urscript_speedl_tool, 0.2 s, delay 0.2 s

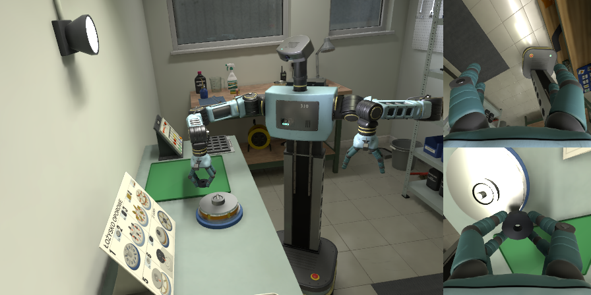R -131 649 1151, 0 100 0, -99 -1 13, 30, tips 19 -22 130, 19 24 130, -19 24 131, -19 -23 130. L 497 575 1058, 0 100 0, -91 0 42, 112, tips 19 66 131, 19 -66 131, -19 -66 131, -19 66 131. Base. Camera 783, -3 40 92, 100 8 0

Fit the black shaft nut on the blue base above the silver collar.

speedl(in_tool([0.066, -0.082, 0.022, 0.01, 0.01, -0.22]), a=5) # right
rq_move(220) # right
set_thumb([0.000, 0.000, 0.000]) # right
set_index([0.000, 0.000, 0.000]) # right
set_middle([0.000, 0.000, 0.000]) # right
set_ring([0.000, 0.000, 0.000]) # right
speedl(in_tool([0.000, -0.002, 0.001, 0.00, 0.00, 0.00]), a=5) # left
rq_move(0) # left
set_thumb([0.000, 0.000, 0.000]) # left
set_index([0.000, 0.000, 0.000]) # left
set_middle([0.000, 0.000, 0.000]) # left
set_ring([0.000, 0.000, 0.000]) # left
set_base([0.000, 0.000, 0.00])
